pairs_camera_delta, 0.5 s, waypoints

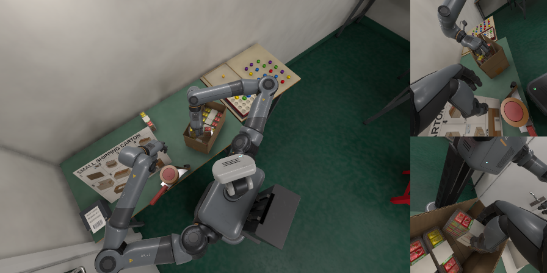R -30 -43 1105, 4 40 92, 1 92 -40, 32, tips 17 24 123, 26 72 124, 6 72 125, -13 42 57. L -222 93 934, -1 47 88, -45 79 -42, 43, tips 17 -17 123, 26 -77 125, 6 -77 124, -13 -40 67. Base. Camera 1968, -2 -40 -92

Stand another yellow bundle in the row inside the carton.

R: position x=+1 y=+7 z=+19 rotation rx=+0.5 ry=+10.2 rz=+24.6 grip=-15 thumb thumb_x=+2 thumb_y=+16 thumb_z=-4 index index_x=-1 index_y=-10 index_z=-2 middle middle_x=+0 middle_y=-7 middle_z=-3 ring ring_x=+0 ring_y=+0 ring_z=+0 | L: position x=+0 y=+0 z=-1 grip=+1 thumb thumb_x=+0 thumb_y=+0 thumb_z=+0 index index_x=+0 index_y=+0 index_z=+0 middle middle_x=+0 middle_y=+0 middle_z=+0 ring ring_x=+0 ring_y=+0 ring_z=+0 | base forward=+0 left=+0 turn_left=+0.0
